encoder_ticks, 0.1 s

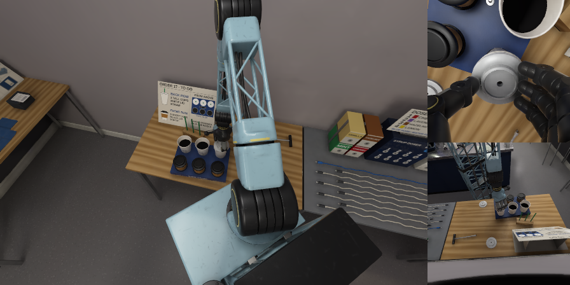R joints 22 58 1 121 18 -2 -20, 529 -185 169, 4 -1 -100, 94 -34 4, 56, tips 0 -40 176, 30 36 178, 0 39 178, -30 37 178. Torso joints 839. Base. Camera 1 170 1176, 47 -26 -84, -49 -87 0
2302,2709,2057,3430,2249,2028,1825,56,0,-40,176,30,36,178,0,39,178,-30,37,178,839,0,0,2048

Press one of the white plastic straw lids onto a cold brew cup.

2299,2722,2059,3422,2251,2021,1827,53,0,-39,176,30,36,178,0,36,178,-30,37,178,839,0,0,2048
